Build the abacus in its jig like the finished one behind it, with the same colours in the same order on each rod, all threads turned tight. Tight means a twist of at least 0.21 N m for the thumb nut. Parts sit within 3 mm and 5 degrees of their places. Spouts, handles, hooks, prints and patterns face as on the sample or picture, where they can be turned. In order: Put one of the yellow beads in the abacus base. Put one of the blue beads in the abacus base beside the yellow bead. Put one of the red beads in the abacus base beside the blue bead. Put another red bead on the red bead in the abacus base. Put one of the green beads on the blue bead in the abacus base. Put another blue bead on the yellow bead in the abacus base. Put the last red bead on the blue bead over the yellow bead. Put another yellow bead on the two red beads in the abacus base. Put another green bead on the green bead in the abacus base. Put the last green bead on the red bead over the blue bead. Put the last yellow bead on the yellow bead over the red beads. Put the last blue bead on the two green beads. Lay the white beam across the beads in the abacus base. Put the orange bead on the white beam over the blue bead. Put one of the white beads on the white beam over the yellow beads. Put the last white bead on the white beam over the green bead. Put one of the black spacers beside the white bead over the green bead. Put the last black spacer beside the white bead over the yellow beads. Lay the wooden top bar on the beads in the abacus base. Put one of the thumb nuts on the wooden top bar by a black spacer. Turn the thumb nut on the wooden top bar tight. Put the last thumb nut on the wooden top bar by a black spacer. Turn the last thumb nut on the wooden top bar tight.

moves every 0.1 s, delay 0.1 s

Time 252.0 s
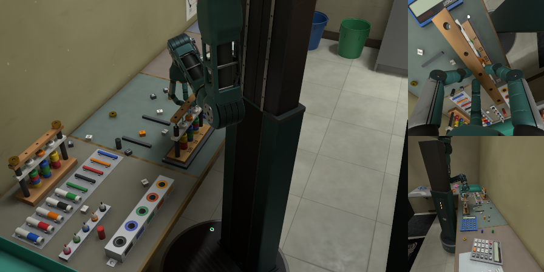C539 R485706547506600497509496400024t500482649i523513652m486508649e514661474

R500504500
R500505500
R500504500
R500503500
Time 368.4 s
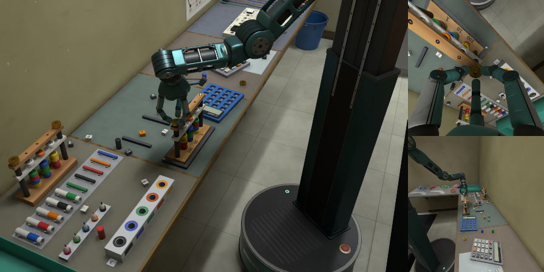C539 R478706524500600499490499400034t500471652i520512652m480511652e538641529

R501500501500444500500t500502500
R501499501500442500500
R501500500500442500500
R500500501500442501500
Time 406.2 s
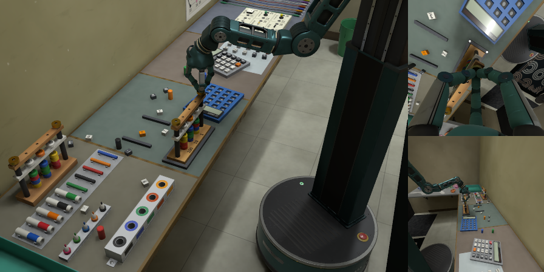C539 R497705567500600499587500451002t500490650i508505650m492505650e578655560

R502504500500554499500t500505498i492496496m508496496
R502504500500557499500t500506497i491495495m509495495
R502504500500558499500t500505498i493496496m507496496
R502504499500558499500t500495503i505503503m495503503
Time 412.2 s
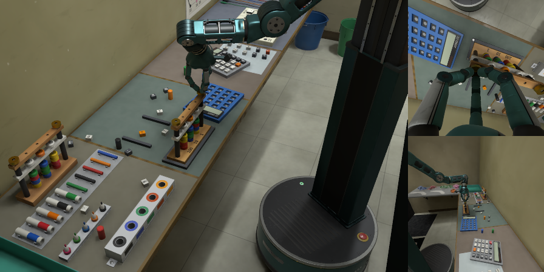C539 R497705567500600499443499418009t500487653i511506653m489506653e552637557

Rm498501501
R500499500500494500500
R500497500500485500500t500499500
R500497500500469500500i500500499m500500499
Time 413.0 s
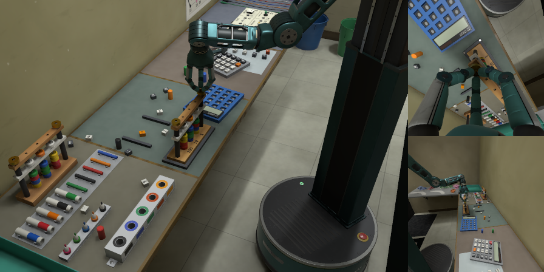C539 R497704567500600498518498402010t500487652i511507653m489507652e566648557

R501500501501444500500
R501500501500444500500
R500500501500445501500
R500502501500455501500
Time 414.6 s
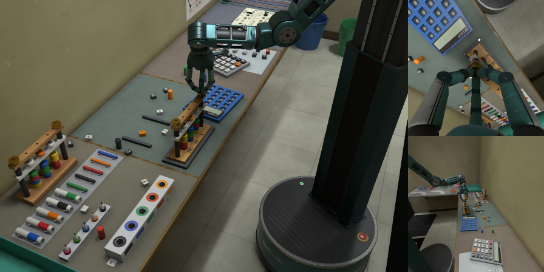C539 R497705567499600499470498405008t500486653i510506652m490506652e557642557

R501500501501531499500m499501502
R501498501500511499500i503502502
R501496500500493499500t500502499
R500496500500472500500m498501501
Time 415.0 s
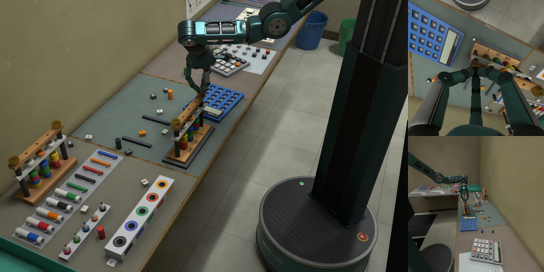C539 R497704567500600499451499413009t500488653i512507653m489506653e554639557

R500498499500455500500t500500499i500500499m499500500
R501500500501446500500t500499500i499499499m500500499
R501500500501444500500
R501500500500444500500
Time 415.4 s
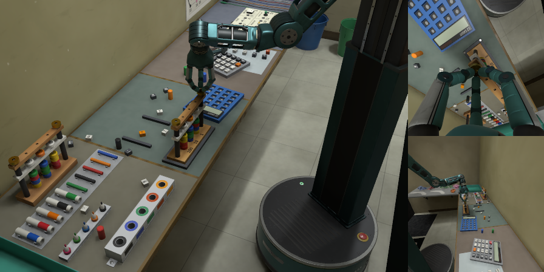C539 R497704567500600499519499402009t500488652i512507653m489506653e566648557

R501500501500444500500
R501500501500444500500
R501500501500445501500
R500502501500455501500
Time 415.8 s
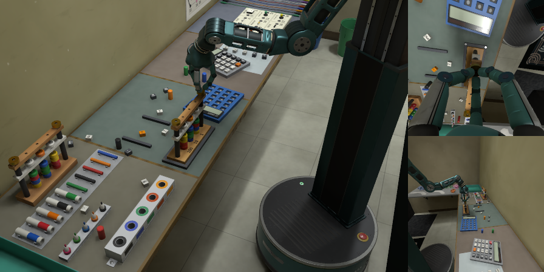C539 R497704567501600499583499444009t500488652i512507653m489506653e577654560

R500504501500470501500
R500505500500490500500
R500506500500509500500
R500506499500529500500
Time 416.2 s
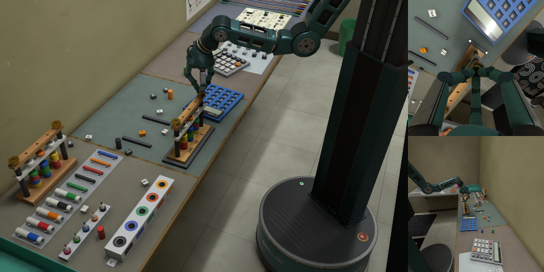C539 R497705568500600500592500462009t500488652i512507652m489506652e579655561

R501506499500546499500
R501506499500555499500
R500506499500558499500i499500500
R500505499500558499500t500499501
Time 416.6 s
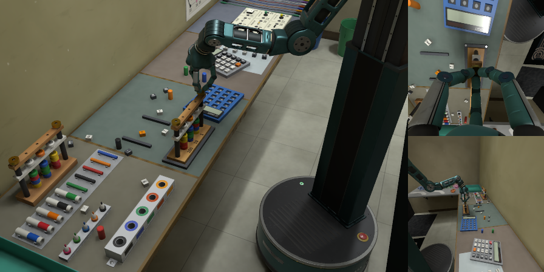C539 R497705568500600499547499412009t500488652i511507652m489506652e571651558

R500505499500558499500i499500501
R501505499500558499500m499501501
R501505499500557499500
R501503499500546498500
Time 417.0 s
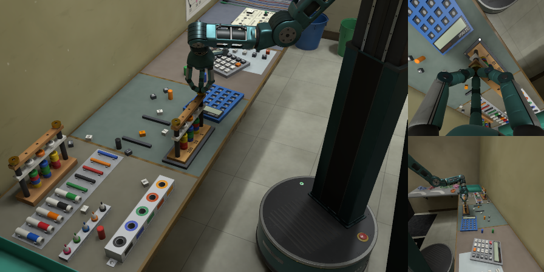C539 R497705567498600499470498405008t500488652i510506652m489506653e558642557

R501501499500532498500
R501498500501511499500t500498501
R501497500501493499500
R501497500500472500500t500499500
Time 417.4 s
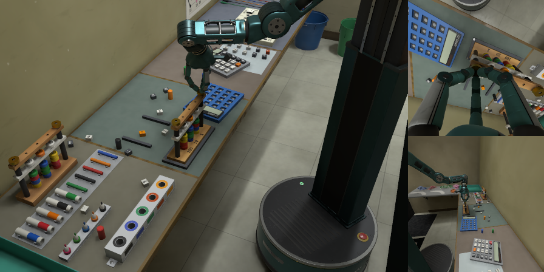C539 R497705567500600500451500413010t500486653i510506653m489507653e554638557

R501497499500455500500t500501499
R502499500500446500500m500500499
R501500500500444500500
R501501501500444500500
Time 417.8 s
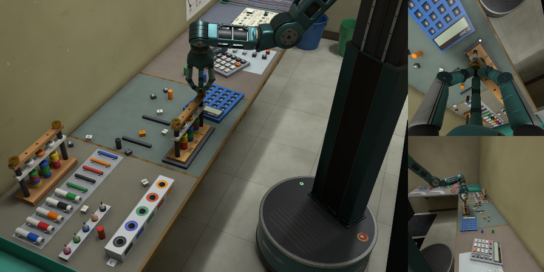C539 R497704567501600499518499402009t500487652i510506653m489506652e566648557

R500500501500444500500
R500500501500444501500
R500500500500444501500
R501502501501455501500
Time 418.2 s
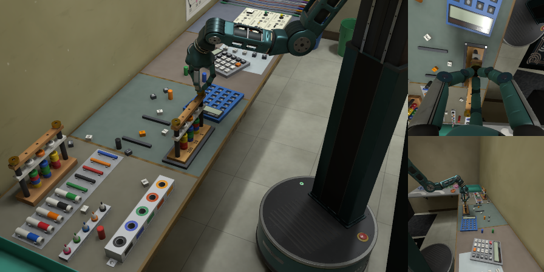C539 R497704567501600499583499444009t500487652i511506653m489506652e577654560

R500503501501470501500
R500506500500490500500
R500507500500509500500
R501506500499529500500
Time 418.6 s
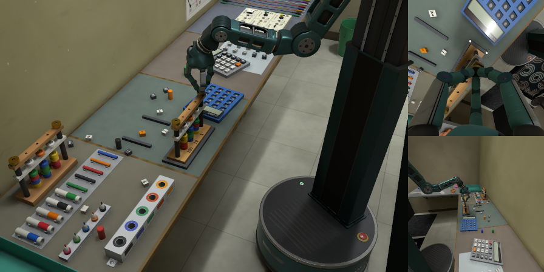C539 R497705568500600500592500462009t500487652i510506652m489506652e579655561

R501506499499546499500i501501500
R500505498500555499500m500500501
R499505499501558499500i503502501
R499504499501558499500
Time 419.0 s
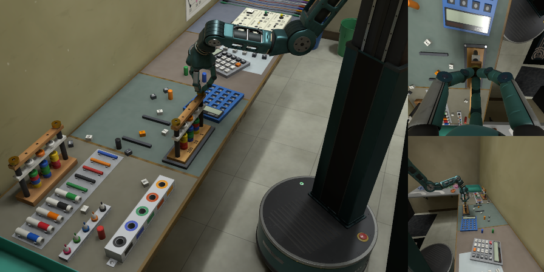C539 R497705567500600499547499412007t500487652i509505651m490506651e571651558

R500504500500558499500i504502502
R500504500500558499500t500501500m498501502
R500504501501557499500
R501502501501546499500t500502500m497502502
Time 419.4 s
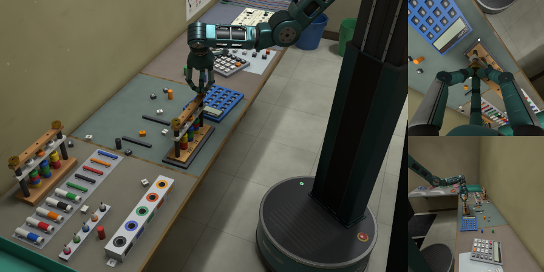C539 R497705567499600499470498405007t500486653i510506651m491505652e557641557

R501500500501532499500i504502503
R501499500501518499500m496502503
Ri504502502
Rt500502499i504502502m497502502
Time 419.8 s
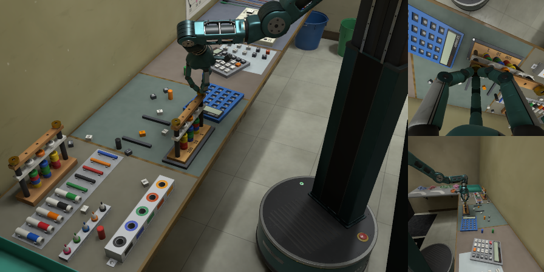C539 R497705567499600500443499418009t500486653i511506653m490506653e552637557

hold
Rm497502501
R500499500500494500500t500499500
R500497500500485500500i501501500m497502500
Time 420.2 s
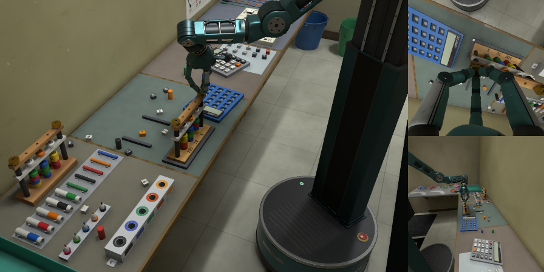C539 R497705567499600499445499416011t500488652i513508654m488507654e553637557

R500498500500470500500i499500499m500500499
R500498500500455500500i498499499m502499499
R501500500500446500500i498499499
R501500500501444500500i498499499m502499499
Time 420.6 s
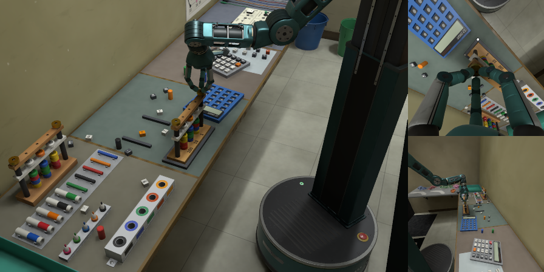C539 R497704567500600498499498400011t500487652i512507653m488507653e562646557

R501500501501444500500
R501500501500444500500
R501500501500444500500
R500500500500445501500
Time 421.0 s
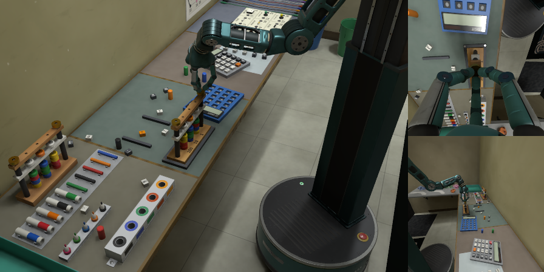C539 R497704567501600499571499429010t500487652i511507652m489506652e574653559

R500501501500455501500
R500503501500470501500
R500506500500490500500
R500507500500509500500
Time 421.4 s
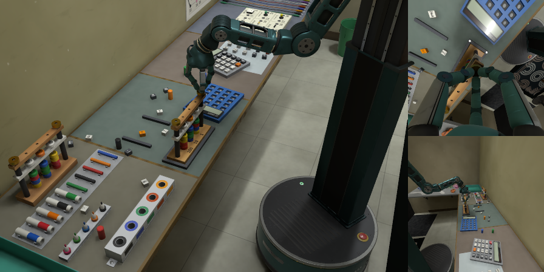C539 R497705567500600500594499467009t500487652i511507652m489506652e579655561

R500506500500529500500
R501505499500546499500
R501505499500555499500
R501505500500558499500i500500501
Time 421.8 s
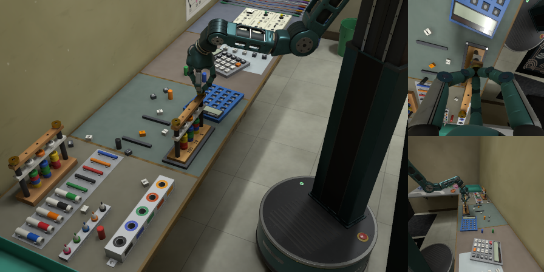C539 R497705567500600499563499423009t500488652i511506652m489506652e574653559

R501505500500558499500t500499501
R501505500500558499500
R500505500500558499500
R500505500501557498500m499500501
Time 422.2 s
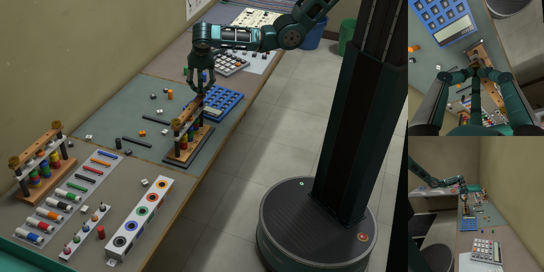C539 R497705567499600498489498401008t500487653i510506652m489506652e561644557

R500502500501546498500t500501500i502501502
R501500500501532499500
R501498500500511499500i503502502
R501496500500492499500t500501499m499501501
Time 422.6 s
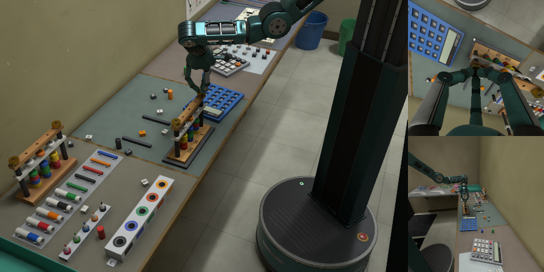C539 R497705567500600499447499415009t500486653i510506653m489506652e553638557

R501496500500471500500i503502501
R501498499500455501500i501500500
R501500500501447500500i499500499
R501500500501444500500
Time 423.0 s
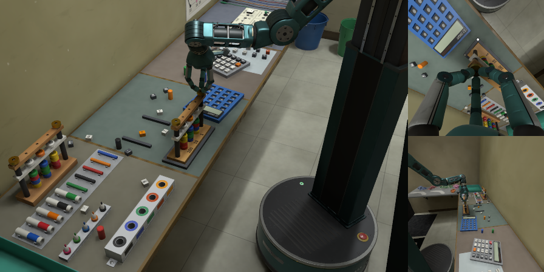C539 R497704567500600499499499400010t500488652i512507653m488507653e562646556

R500500501500444500500
R501500501500444500500
R501500501500444500500
R501500500500445501500
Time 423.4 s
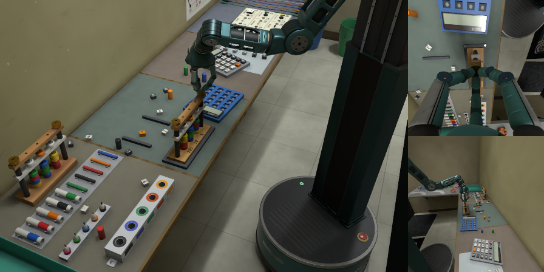C539 R497704567501600499571499429010t500488652i511507653m488507653e574653559

R500501501500455501500
R500503501500469501500
R499506500500490500500
R500507500500509500500
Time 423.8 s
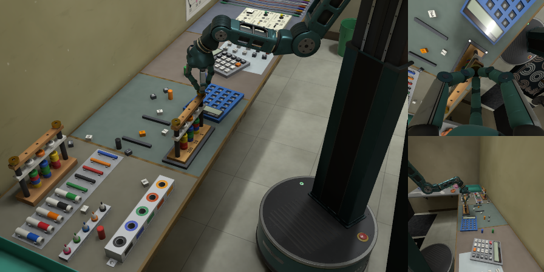C539 R497705567501600500594499467009t500488652i511507653m489507653e579655561

R500506500500530500500
R501506500500546499500m501500500
R500506499500555499500
R500506499500557499500
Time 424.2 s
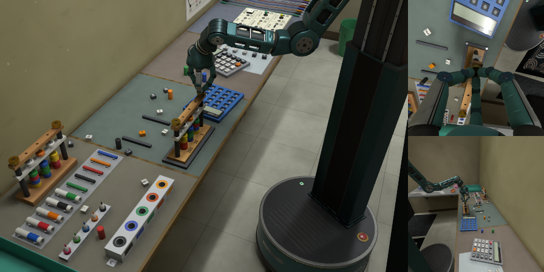C539 R497705567500600499563499423009t500488652i511506652m489506652e574653559

R500505500500558499500
R500505500501558499500t500499501
R500505499501558499500m499500501
R500505499500557499500
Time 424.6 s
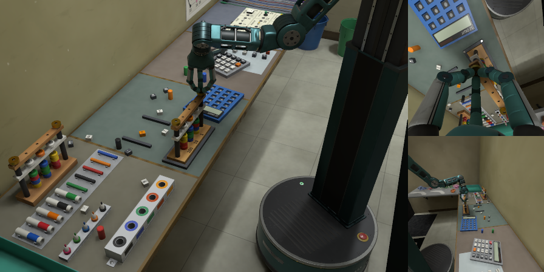C539 R497705567499600499489499401008t500488652i511506652m490506652e561644556

R500503500500546499500i500500501
R501500500500532498500
R501498500500511499500t500499501m498501500
R501497500500492499500m498501500
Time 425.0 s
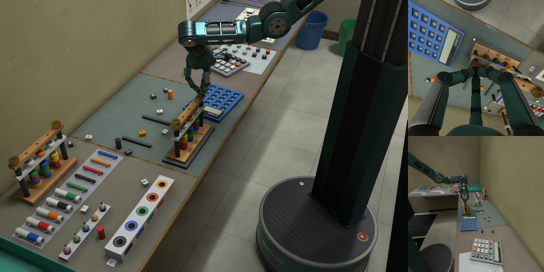C539 R497705567500600499447499415009t500487653i511506653m489506653e553638557

R501497500501471500500m499500500
R501497500500456500500
R502499500500447500500t500501499
R501500500500444500500
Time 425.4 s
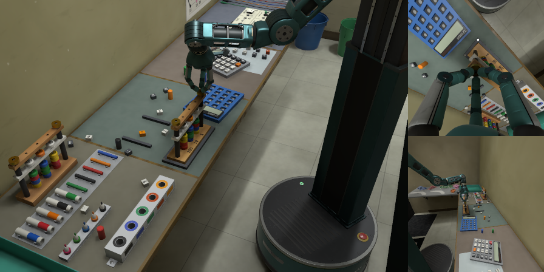C539 R497704567500600499498499400010t500487653i511506653m488507653e562645556

R500501500501443500500
R500500501500443501500
R501500501500444501500
R501500501500445501500
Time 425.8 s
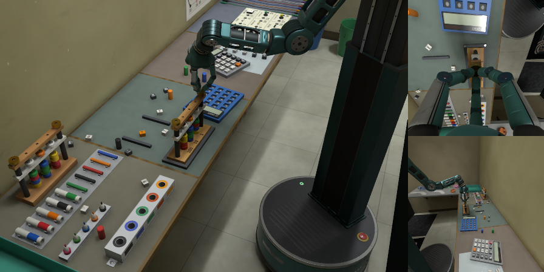C539 R497704567501600499571499429009t500488652i511506653m488507653e575653559

R500501501500456500500
R500503500500470500500
R500506500500490500500
R500507500500508500500
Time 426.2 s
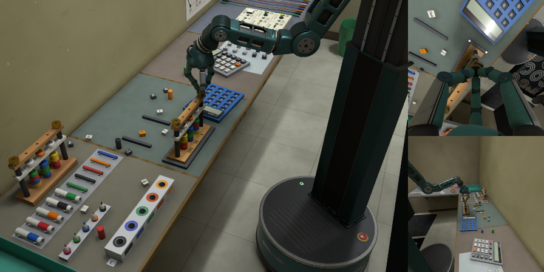C539 R497705567501600500594499467009t500488652i511506653m488507653e579655561

R500506500500529500500
R500506500500546500500i501500500
R500506499500555499500m501500500
R500506499500558499500
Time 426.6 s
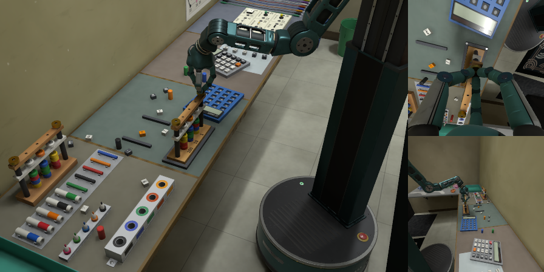C539 R497705567500600499564499423008t500488652i510506652m489506652e574653559

R500505500501558499500
R500505500501558499500t500499501
R500505500500558499500
R500505500500557499500i502501501
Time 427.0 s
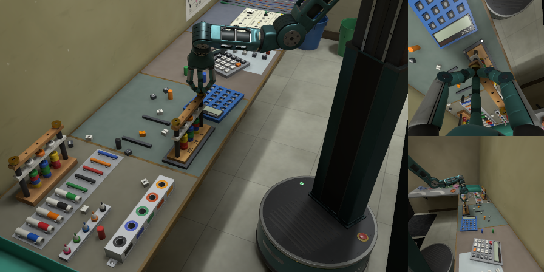C539 R497705567499600499489499401008t500488652i510506652m490506652e561644557

R500503500500546499500
R501500500501533499500
R501500500501518499500m499501501
Rt500498501m499500500
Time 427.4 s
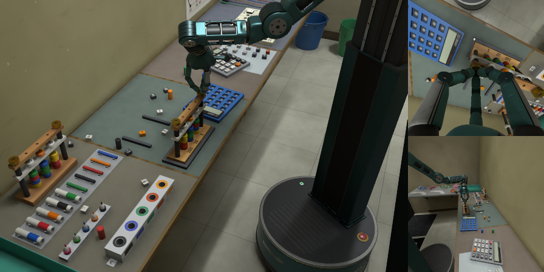C539 R497705567499600500444499417009t500488652i511507652m489506652e553637557

R501500500500502499500
hold
hold
R500498500500492500500t500499501i499500500
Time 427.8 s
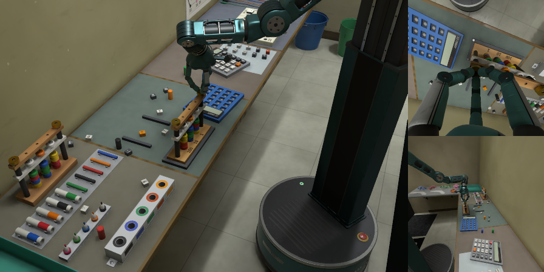C539 R497705567500600499443499418010t500487653i512507653m489506652e552636557

R500497500500482500500
R500497500500466500500
R501498500500453500500t500501499
R501500500500445501500
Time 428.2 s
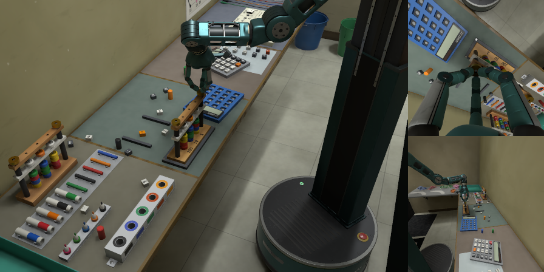C539 R497704567500600499482499402010t500486653i511506653m489506652e559643556

R501500500500443501500
R501500500500443500500
R501500501501444500500
R500501501500444500500
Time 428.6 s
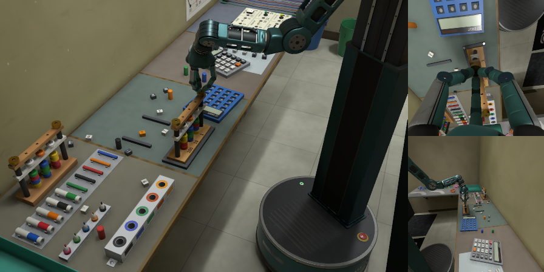C539 R497704567501600499558499419009t500487652i511506653m489506652e572652558

R500501500500446501500
R500502501500458501500
R500503501500474501500
R500505500500494500500
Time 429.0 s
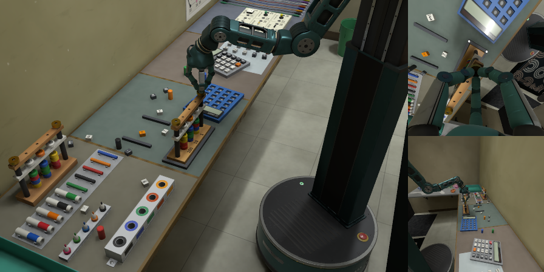C539 R497705567500600500594499466009t500487652i511506653m489506652e579655561

R501507500500513500500
R501506499500533500500
R501505499500548499500
R500505499500556499500
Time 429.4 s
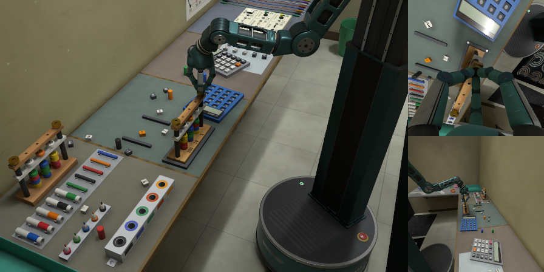C539 R497705568500600499575499434008t500487652i510506652m489506652e576654559

R499505499500558499500i502501501
R499505499500558499500m499500501
R499505499501558499500
R500505500501557499500i502501502m499501502
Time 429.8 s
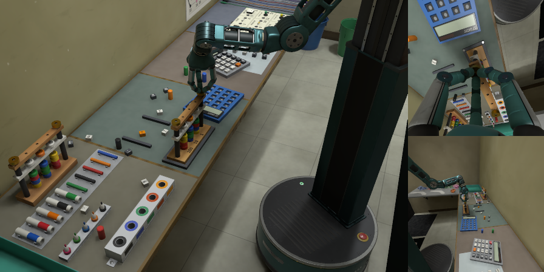C539 R497706567500600498505498400008t500487653i510506651m490506651e563646557

R500504500501555499500
R500502500501544499500t500501500i503502502
R500499500501528499500m498501502
R501497501500507499500m497502502
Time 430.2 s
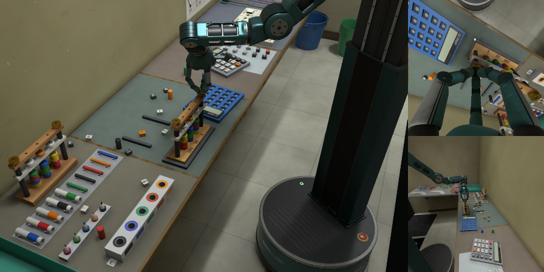C539 R497705567499600499448499415008t500486653i511506652m490506652e553638557

R501496501500488499500i503502502
R501497500500468500500i500500501m499501500
R501498499500453500500i499499499m500500499
R501500500500445500500m501499499
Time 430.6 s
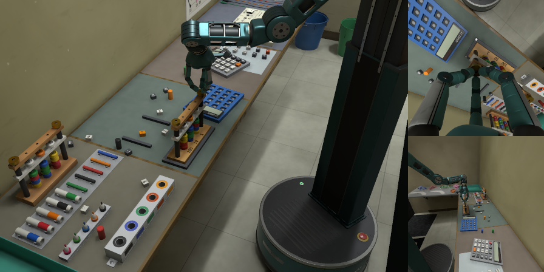C539 R497704567500600499483499401011t500487653i513507654m488507653e560643556

R500500500501444501500
R500500500500444501500
R501500500500444500500
R501500501500444500500
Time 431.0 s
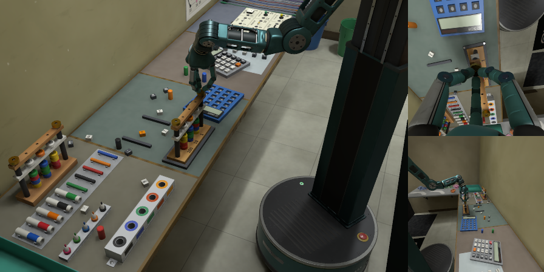C539 R497704567501600499558499419009t500487653i511507652m489506653e572652558

R501501501500446501500
R500502501500458501500
R500504501501473501500
R500505500500494500500
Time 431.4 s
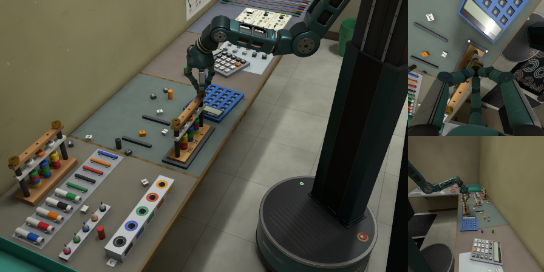C539 R497705567500600500594500466009t500487653i511507652m489506653e579655561

R500507500500513500500
R501506500500533499500
R501506500500548499500t500499500
R501506500500556499500
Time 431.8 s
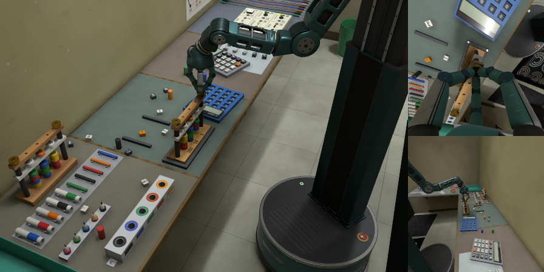C539 R497705567500600499575500434008t500488652i511507652m490506652e575654559

R501505500500558499500
R501505500500558499500t500499501i500500501
R501505500500558499500m499501501
R501505500500558499500
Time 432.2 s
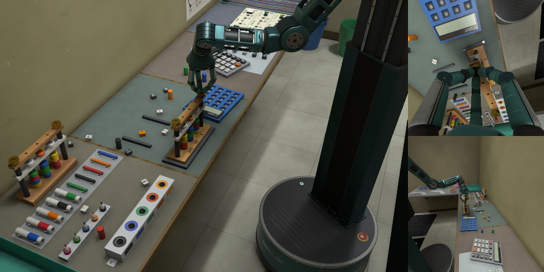C539 R497705567499600499506499400008t500488652i511506652m490506652e564647557

R501505500500556498500
R501503500501544498500m498501500
R501500500501528498500t500498501
R501498500501507499500
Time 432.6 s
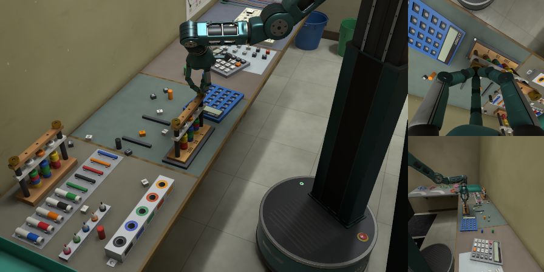C539 R497705567500600499448499415009t500488652i511506652m489507652e553638557

R501496500500489500500m499500500
R501497500500468500500t500501500m501500500
R501498500500453500500
R501499500500445500500
